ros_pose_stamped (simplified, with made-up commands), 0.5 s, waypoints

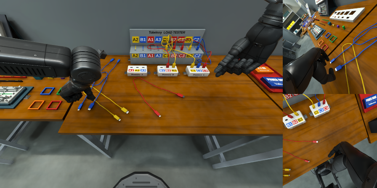R 472 -250 213, -30 64 -71, 30 -64 -71, 10, tips 15 29 124, 16 65 125, 6 43 74, -10 40 66, -22 39 59. L 472 239 69, 0 0 -100, -24 -97 0, 15, tips 17 -26 107, 17 -68 107, 6 -44 74, -10 -40 66, -21 -39 59. Base. Head 0 36. Camera 201 -1 422, 64 0 -77, 0 -100 0
right_pose: {position: {x: 0.4716, y: -0.2498, z: 0.2128}, orientation: {x: -0.902, y: -0.201, z: 0.082, w: 0.374}}
right_gripper: {position: 0.0100}
right_thumb: {thumb_x: 0.0150, thumb_y: 0.0289, thumb_z: 0.1244}
right_index: {index_x: 0.0156, index_y: 0.0646, index_z: 0.1253}
right_middle: {middle_x: 0.0061, middle_y: 0.0434, middle_z: 0.0741}
right_ring: {ring_x: -0.0100, ring_y: 0.0405, ring_z: 0.0658}
right_little: {little_x: -0.0216, little_y: 0.0389, little_z: 0.0594}
left_pose: {position: {x: 0.4723, y: 0.2389, z: 0.0687}, orientation: {x: -0.992, y: 0.123, z: 0.000, w: 0.002}}
left_gripper: {position: 0.0149}
left_thumb: {thumb_x: 0.0171, thumb_y: -0.0259, thumb_z: 0.1066}
left_index: {index_x: 0.0173, index_y: -0.0678, index_z: 0.1074}
left_middle: {middle_x: 0.0060, middle_y: -0.0437, middle_z: 0.0738}
left_ring: {ring_x: -0.0096, ring_y: -0.0398, ring_z: 0.0657}
left_little: {little_x: -0.0214, little_y: -0.0392, little_z: 0.0595}
base: {forward: 0.0000, left: 0.0000, turn_left: 0.000}
head: {pan: 0.000, tilt: 0.627}

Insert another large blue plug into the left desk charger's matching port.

right_pose: {position: {x: 0.4709, y: -0.2492, z: 0.2126}, orientation: {x: -0.902, y: -0.201, z: 0.082, w: 0.374}}
right_thumb: {thumb_x: 0.0149, thumb_y: 0.0291, thumb_z: 0.1243}
right_index: {index_x: 0.0154, index_y: 0.0643, index_z: 0.1252}
right_middle: {middle_x: 0.0066, middle_y: 0.0435, middle_z: 0.0736}
right_ring: {ring_x: -0.0100, ring_y: 0.0405, ring_z: 0.0656}
right_little: {little_x: -0.0214, little_y: 0.0389, little_z: 0.0594}
left_pose: {position: {x: 0.4736, y: 0.2363, z: -0.0051}, orientation: {x: -0.989, y: 0.148, z: 0.000, w: 0.001}}
left_gripper: {position: 0.0147}
left_thumb: {thumb_x: 0.0171, thumb_y: -0.0260, thumb_z: 0.1066}
left_index: {index_x: 0.0172, index_y: -0.0676, index_z: 0.1074}
left_middle: {middle_x: 0.0057, middle_y: -0.0438, middle_z: 0.0737}
left_ring: {ring_x: -0.0097, ring_y: -0.0404, ring_z: 0.0655}
left_little: {little_x: -0.0213, little_y: -0.0388, little_z: 0.0598}
head: {pan: -0.003, tilt: 0.627}
